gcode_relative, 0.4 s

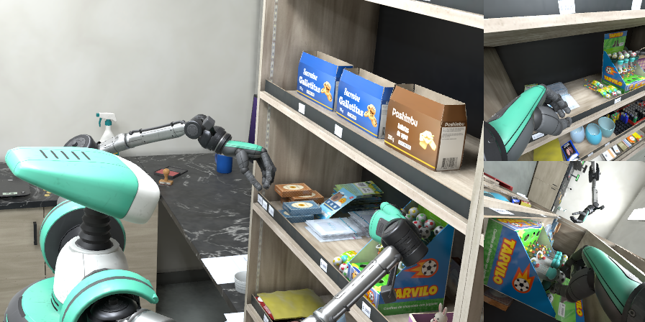R 602 -259 171, 86 43 -26, -45 89 0, 15, tips 15 26 124, 16 68 126, 7 45 69, -10 41 60, -21 39 55. L 472 196 124, 20 -56 -81, -95 10 -30, 5, tips 15 -37 125, 21 -57 125, 4 -57 125, -13 -57 122, -28 -60 109. Base. Camera -201 -1465 745, 33 89 -30, 94 -33 5

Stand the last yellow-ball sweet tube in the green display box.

T1 G91 G1 X0.2 Y0.0 Z2.7 A0.0 B0.0 C0.0 S15.4
T1 M100 (middle) -1.0 -0.3 1.5
T1 M100 (ring) 0.0 -0.7 2.8
T1 M100 (little) 0.1 0.1 2.6
T2 G91 G1 X0.0 Y0.0 Z0.0 A0.0 B0.0 C0.0 S5.3
